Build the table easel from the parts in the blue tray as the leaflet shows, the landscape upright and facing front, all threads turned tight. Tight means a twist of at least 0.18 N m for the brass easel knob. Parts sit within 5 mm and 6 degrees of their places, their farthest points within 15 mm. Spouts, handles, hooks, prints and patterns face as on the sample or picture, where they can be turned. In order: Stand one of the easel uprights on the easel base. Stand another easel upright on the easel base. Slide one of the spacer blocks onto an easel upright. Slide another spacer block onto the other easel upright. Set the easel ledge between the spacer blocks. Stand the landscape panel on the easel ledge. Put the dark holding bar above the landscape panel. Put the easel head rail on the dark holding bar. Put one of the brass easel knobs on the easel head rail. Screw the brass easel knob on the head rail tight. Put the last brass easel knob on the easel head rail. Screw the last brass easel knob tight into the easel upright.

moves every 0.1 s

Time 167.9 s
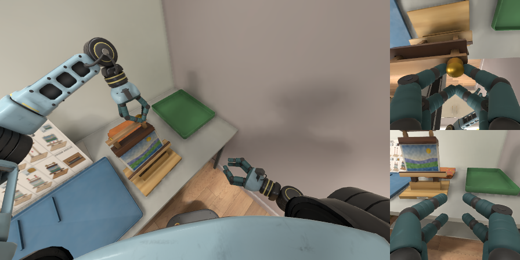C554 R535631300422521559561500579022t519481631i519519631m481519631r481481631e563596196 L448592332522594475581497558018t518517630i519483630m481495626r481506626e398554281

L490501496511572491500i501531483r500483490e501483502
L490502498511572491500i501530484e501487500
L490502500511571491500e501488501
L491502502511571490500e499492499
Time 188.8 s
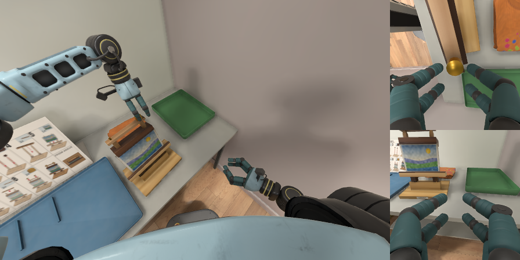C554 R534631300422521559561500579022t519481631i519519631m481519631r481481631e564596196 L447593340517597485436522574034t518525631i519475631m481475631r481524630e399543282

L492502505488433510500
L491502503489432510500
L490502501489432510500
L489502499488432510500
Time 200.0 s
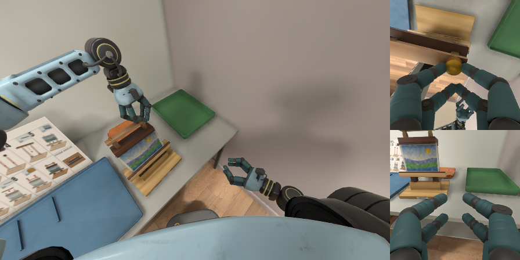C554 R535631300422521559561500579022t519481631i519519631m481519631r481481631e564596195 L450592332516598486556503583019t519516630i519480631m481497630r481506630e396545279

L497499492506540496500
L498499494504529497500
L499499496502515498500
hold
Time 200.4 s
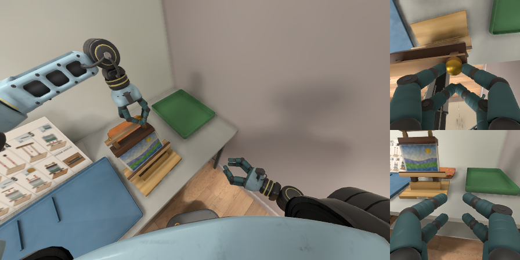C554 R535631300422521559561500579022t519481631i519519631m481519631r481481631e564596195 L449592331515598485579497561019t519516630i519480631m481497630r481506630e395546278

L501499498i501544469
Li501544469
L501499498501502500500i501544469
L500499497502512499500t500473485i501544469
L498499496504524497500i501544469
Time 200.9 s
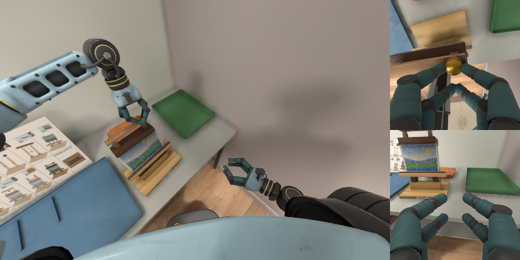C554 R535631300422521559561500579022t519481631i519519631m481519631r481481631e564596195 L448592331515598485582496557019t519516630i519480631m481497630r481506630e395546278

L496500495505532496500i501544468
L496500495505534496500i501544468e496499496
L497500496504524498500i502544468
L499500497502513499500i502544469
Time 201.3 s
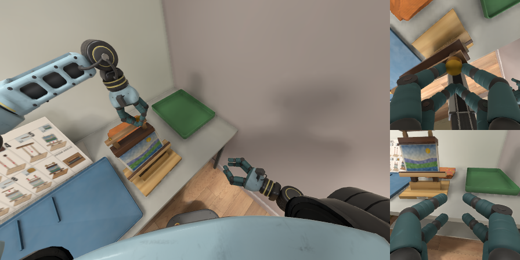C554 R535631300422521559561500579022t519481631i519519631m481519631r481481631e564596195 L447592330514598486597490523019t519516630i519481630m481497630r481506630e394547277

Li502544469
Li502544469
Li502544469
L501499498500501500500i502544469
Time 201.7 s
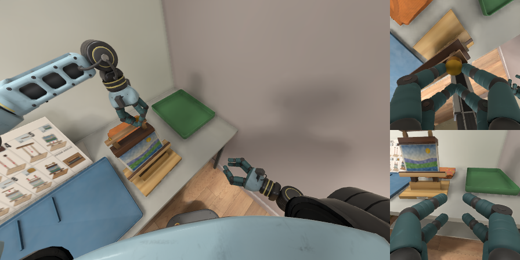C554 R535631300422521559561500579022t519481631i519519631m481519631r481481631e564596195 L447592330513598486598490519019t519516630i519481630m481497630r481506630e393546277

L499500497501509499500i502544469
L498500497503518498500i502544468
L496500497504525497500i502544468
L496500497504526497500i502544469
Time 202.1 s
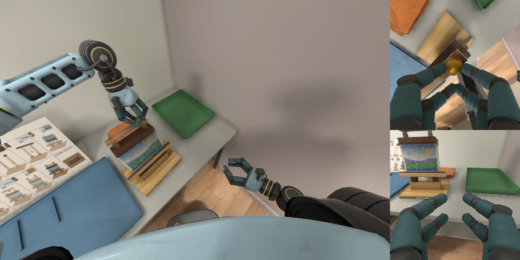C554 R535631300422521559561500579022t519481631i519519631m481519631r481481631e564596195 L446592329513598486599487498019t519516630i519481630m481497630r481506630e393547276

L497500497502519498500i502544469
Li502544468
Li502544468
Lt499473486i502544469
Li502544469
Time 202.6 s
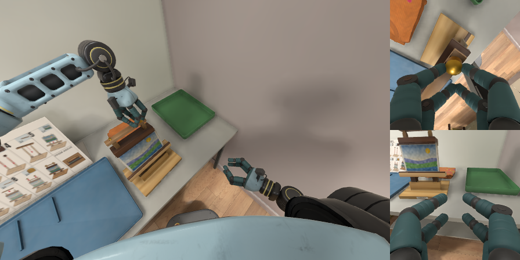C554 R535631300422521559561500579022t519481631i519519631m481519631r481481631e564596195 L445592329512598486598486485019t519516630i519481630m481497630r481506630e393547276

L500500498501502500500i502544468
L498500498502513498500i502544468
L496500498504523497500i503544468
L497500498503521497500i503544468
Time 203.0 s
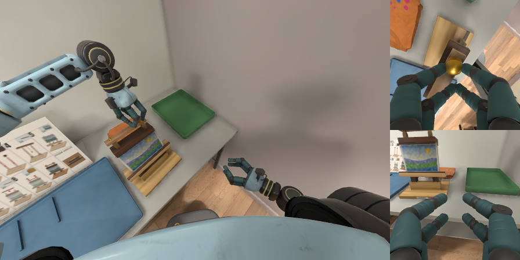C554 R535631300422521559561500579022t519481631i519519631m481519631r481481631e564596195 L444593329512598487594484469019t519516630i519481630m481497630r481506630e392548275

L498500498502513499500i503544468
Li503544468
Li503544468
L501500498500500500500i503544468
L500500498500501500500i503544468
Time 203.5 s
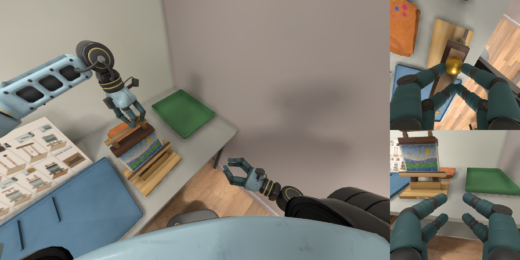C554 R534631300422521559561500579022t519481631i519519631m481519631r481481631e564596195 L444593329512598487591484462019t519516630i519481630m481497630r481506630e392548275

L500500499501505499500i503544468
L499500499501510499500i503544468
L499500499501509499500i503544468
Li503544468
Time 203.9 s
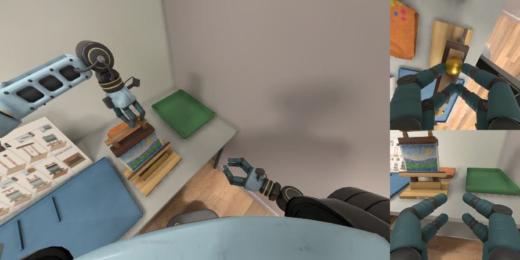C554 R535631300422521559561500579022t519481631i519519631m481519631r481481631e564596196 L443593330512598487588484455019t519516630i519481630m481497630r481506630e392548275

Li503544468
Li503544468
Li503544468
L500500498501502500500i503544468
L499500498501506499500i503544468
L499500499502511499500i503544468
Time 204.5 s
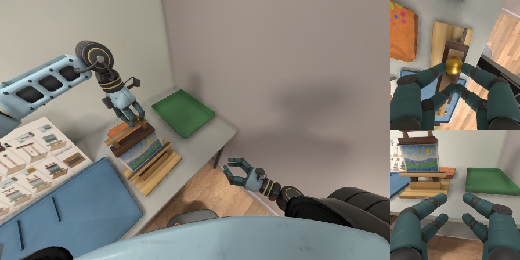C554 R534631300422521559561500579022t519481631i519519631m481519631r481481631e564596196 L443593330512599488586484451019t519516630i519481630m481497630r481506630e392548275

L499500499501510499500i503544468
Li503544468
Li504544467
Li504544467
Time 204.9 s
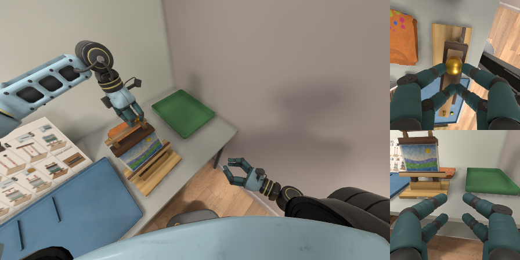C554 R535631300422521559561500579022t519481631i519519631m481519631r481481631e564596196 L443593330512599487581483444019t519516630i519481630m481497630r481506630e392548275

Li504544467
L500500498500501500500i504544467
L499500498501506499500i504544467
L499500499502510499500i504544467
L499500499502510499500i504544467
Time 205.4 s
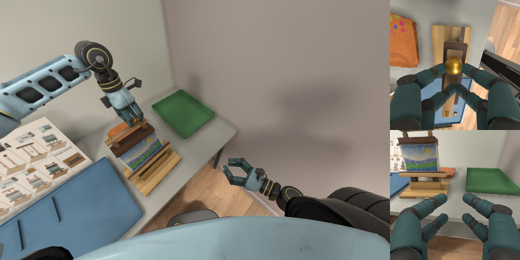C554 R534631300422521559561500579022t519481631i519519631m481519631r481481631e564596195 L442593330512599488577483439018t519516630i519481630m481497630r481506630e392549275

Li504544467
Li504544467
Li504544467
Li504544467
Lt499479491i502536478m500532475r500468477
L501500498500498500500t500493498i502514495m500512494r500488494
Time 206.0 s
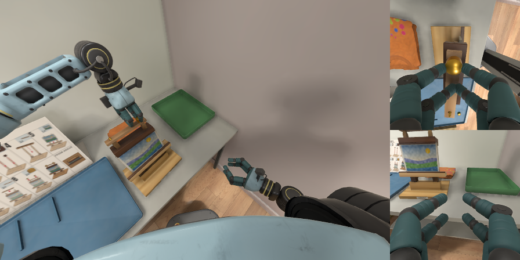C554 R535631300422521559561500579022t519481631i519519631m481519631r481481631e564596195 L442593330512599488575483436019t519516630i519481630m481497630r481506630e392549275

L501500497499494501500t500501500i500499500m500499500r500501500
L503500497498485502500t500503500i500497500m500497500r500503500
L504499496496476503500t500505500i500496500m500495500r500505500
L506499497495465503500t500511500i500490500m500481500r500516500
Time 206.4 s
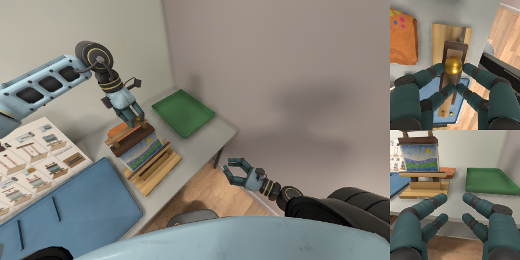C554 R534631300422521559561500579022t519481631i519519631m481519631r481481631e564596196 L443593330512599488584484449026t519519630i519477631m481493631r481509631e392549275

L507498498494457503500t500508500i500490500
L507499499494453503500t499502500i500496500r500512500e501496501
L507499500494454504500i500503500e500494499
L505500500496467503500t500499501i500506500e501496501
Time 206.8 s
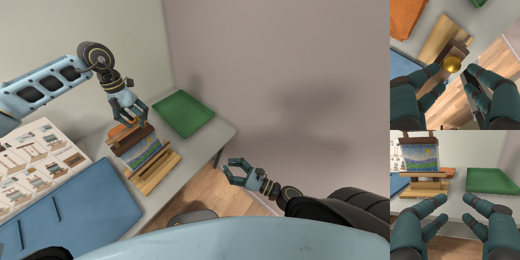C554 R534631300422521559561500579022t519481631i519519631m481519631r481481631e564596196 L445593330514598487599486500039t518525630i519470631m481476631r481524631e392548276

hold
L501499499m500499500
hold
hold
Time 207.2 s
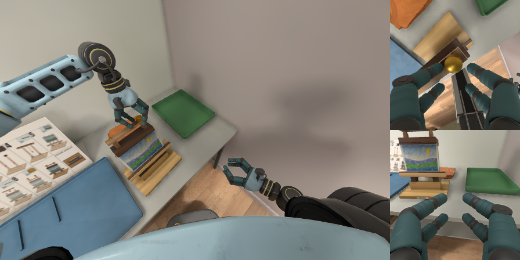C554 R535631300422521559561500579022t519481631i519519631m481519631r481481631e564596196 L446593330515598488598487515034t519525631i519475631m481475631r481525631e392547276

L499499500
L499499502500500499500
L498499503
L498500503499500499500
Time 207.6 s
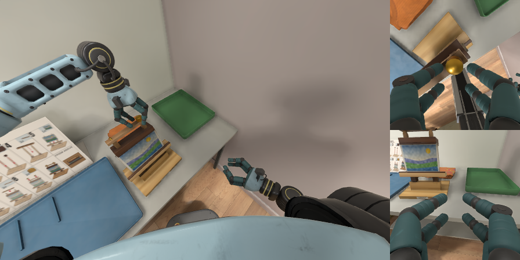C554 R534631300422521559561500579022t519481631i519519631m481519631r481481631e564596196 L445593331516598488598486515034t519525631i519475631m481475631r481525631e392548276

hold
hold
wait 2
Lt500494500i500504500m500505500r500495500
hold
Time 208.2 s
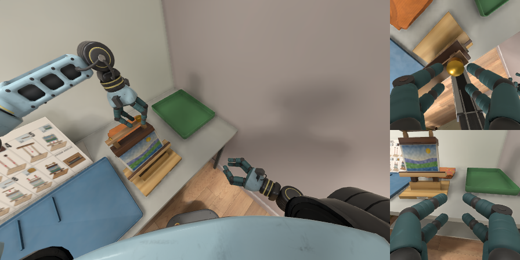C554 R534631300422521559561500579022t519481631i519519631m481519631r481481631e564596196 L445593331516598487598486515032t519524631i519476631m481476631r481524631e392548276

Lt500494500i500504500m500505500r500495500
Lt500494500i500504500m500505500r500495500
Lt500499500i500504500m500505500r500495500
Li500499500m500505500r500495500
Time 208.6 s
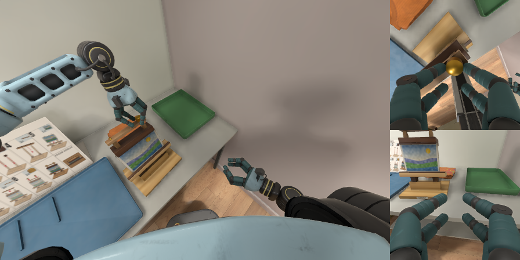C554 R534631300422521559561500579022t519481631i519519631m481519631r481481631e564596196 L445593331516598487598486515023t519519632i519479631m481482631r481518631e392548276

Li500499500m500505500r500495500
Lm500505500r500495500
Lm500505500r500495500
Lm500505500r500495500
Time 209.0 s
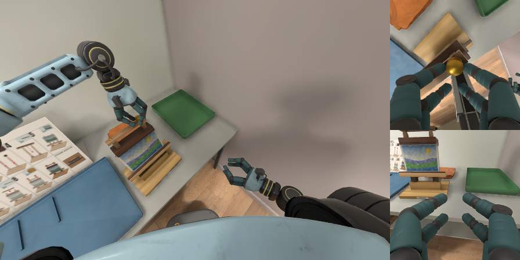C554 R534631300422521559561500579022t519481631i519519631m481519631r481481631e564596196 L445593331516598487598486515025t519520632i519478631m481488631r481512631e392548276

Lm500505500r500495500
Lm500505500r500495500
Lm500505500r500495500
Lt500493497i500509497m500508496r500492496
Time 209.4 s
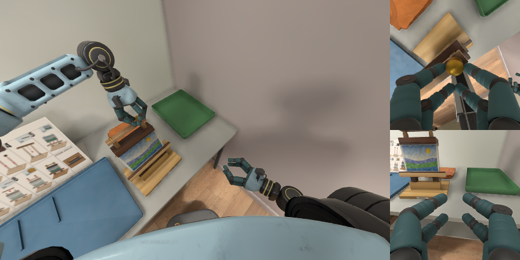C554 R534631300422521559561500579022t519481631i519519631m481519631r481481631e564596196 L445593331516598487598486515023t519519631i519479631m481494631r481506631e392548276

Lt500481491i500527488m500524484r500476485
Lt500471485i500540476m500536470r500464471
L500499498501504499500t500470483i500543472m500538467r500462467
L500499497502511498500
L500499497503514498500
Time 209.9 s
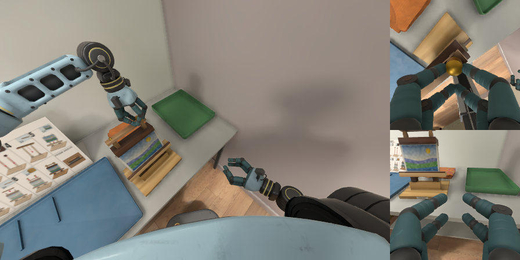C554 R534631300422521559561500579022t519481631i519519631m481519631r481481631e564596196 L445593331516598487599485508019t519516630i519481630m481496630r481505630e392548276

hold
Lt499472484i500542471
L500499499
hold
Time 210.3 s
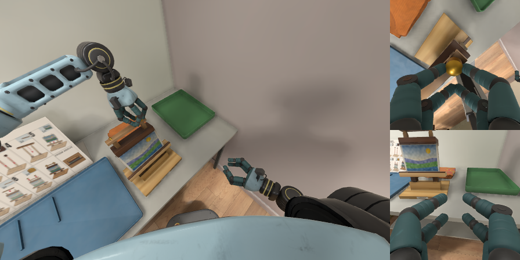C554 R534631300422521559561500579022t519481631i519519631m481519631r481481631e564596196 L445593331516598487599484502019t519516630i519481630m481496630r481505630e392548276

hold
L499499499502510499500
L497500499503517498500
L497500499503516498500
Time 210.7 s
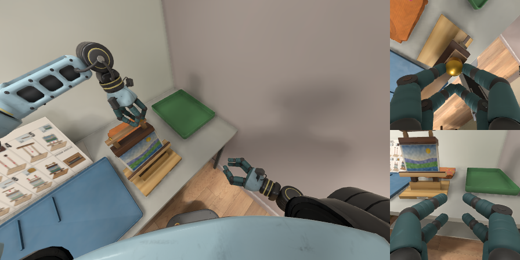C554 R534631300422521559561500579022t519481631i519519631m481519631r481481631e564596196 L444593331516598487598483490019t519516630i519481630m481496630r481505630e392548276

hold
hold
hold
hold
L500500499501506499500
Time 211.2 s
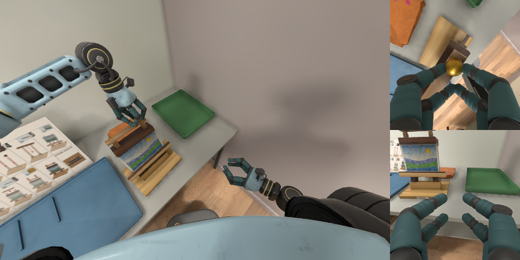C554 R534631300422521559561500579022t519481631i519519631m481519631r481481631e564596196 L444593331516598488597482485019t519516630i519481630m481496630r481505630e392549275

L499500499501510498500
L499500499501509499500
hold
hold
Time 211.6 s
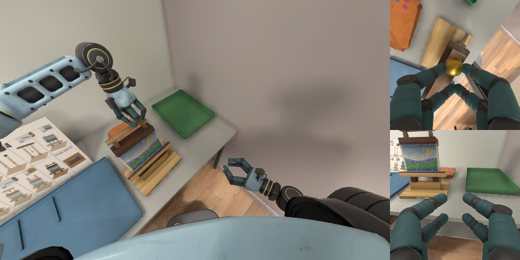C554 R534631300422521559561500579022t519481631i519519631m481519631r481481631e564596196 L444593331516598487596482477019t519516630i519481630m481496630r481505630e392549276

hold
L499498499t500485494i500524489m500522487r500478487
L499497499t499500500i500501500m500499500r500499500
Lt500502500i500498500m500498500r500502500
Lt500503500i500496500m500496500r500504500
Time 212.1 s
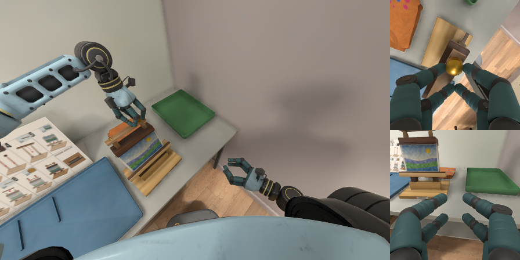C554 R534631300422521559561500579022t519481631i519519631m481519631r481481631e564596196 L444593331516598487596482477024t519519630i519479631m481493630r481507630e392549275

L500496500t500510500i500490500m500485500r500516500
L500492501t500514500i500486500m500480500r500521500
L501485505501501499500t500508500i500491500m500483500
L503479510503501498500t500502500i500499500m500489500r500510500
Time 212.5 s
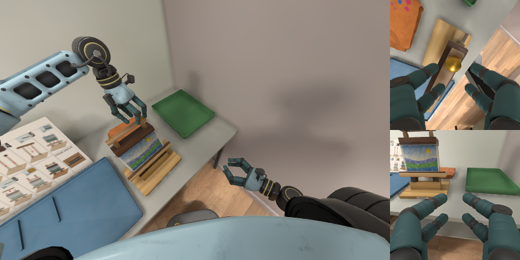C554 R535631300422521559561500579022t519481631i519519631m481519631r481481631e564596196 L444590332516598487595481476047t519531630i519467631m481474631r481526631e392548276

L512474517505502495500i500503500r500505500
L522471521508502491500t499499501
L527471515509502485500
L524473504510501479500
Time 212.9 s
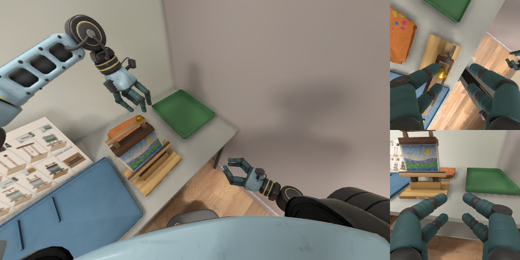C554 R534631300422521559561500579022t519481631i519519631m481519631r481481631e563596196 L451580338528596495592472472043t518529631i519470631m481471631r481529631e395546278

L505480488508497474500
L481488476505493471500
L457499470502489472500
L441508469500487475500
